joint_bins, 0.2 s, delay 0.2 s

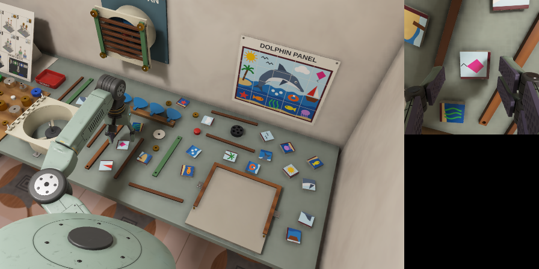R joints -79 102 82 76 80 100 158, 683 380 61, 0 0 -100, -39 92 0, 64. Torso joints 592. Base. Camera 49 -200 1040, 60 25 -76, 42 -91 4

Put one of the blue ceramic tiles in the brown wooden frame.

128 128 128 128 128 128 128 136 128 128 128 128
